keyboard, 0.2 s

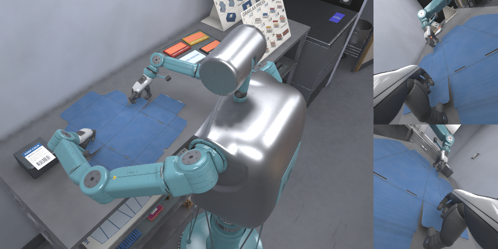R -207 1026 1106, -10 99 -7, -78 -12 -61, 30, tips 15 15 108, 16 77 108, 6 43 74. L -388 1026 818, 2 99 12, -21 12 -97, 32, tips 14 -14 108, 16 -77 107, 6 -44 74. Base. Camera 1040, 1 73 68, 100 -2 0

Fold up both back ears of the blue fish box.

R> a4 r15 s5 x4 thumb 1 2 0 L> d3 r14 w5 x4 thumb 0 -1 -1
